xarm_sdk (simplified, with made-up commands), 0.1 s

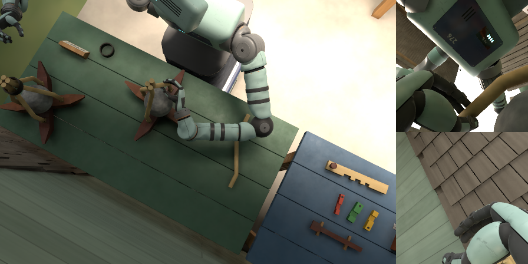R 511 -453 401, 31 94 11, 81 -32 48, 27, tips 13 20 105, 18 59 105, 3 59 105. L 379 10 184, -12 -99 -1, 88 -10 -46, 13, tips 12 -26 105, 17 -51 106, 3 -53 105. Base. Camera 660 311 1370, -15 -8 -99, -46 89 -1
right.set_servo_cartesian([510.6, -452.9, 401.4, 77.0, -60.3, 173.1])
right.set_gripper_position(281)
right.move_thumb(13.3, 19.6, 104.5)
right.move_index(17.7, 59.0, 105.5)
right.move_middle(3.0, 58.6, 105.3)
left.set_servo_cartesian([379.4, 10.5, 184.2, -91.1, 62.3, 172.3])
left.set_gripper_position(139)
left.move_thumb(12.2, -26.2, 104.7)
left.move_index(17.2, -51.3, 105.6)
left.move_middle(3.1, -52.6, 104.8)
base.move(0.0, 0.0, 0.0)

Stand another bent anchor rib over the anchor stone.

right.set_servo_cartesian([510.5, -452.8, 401.5, 77.1, -60.2, 173.0])
right.move_thumb(13.2, 19.7, 104.5)
right.move_index(17.6, 59.3, 105.5)
left.set_servo_cartesian([379.8, 11.4, 178.6, -91.2, 62.3, 172.2])
left.set_gripper_position(3)
left.move_thumb(13.7, -32.2, 103.2)
left.move_index(17.2, -46.8, 104.1)
left.move_middle(3.1, -51.1, 104.8)
base.move(0.0, 0.1, 0.0)
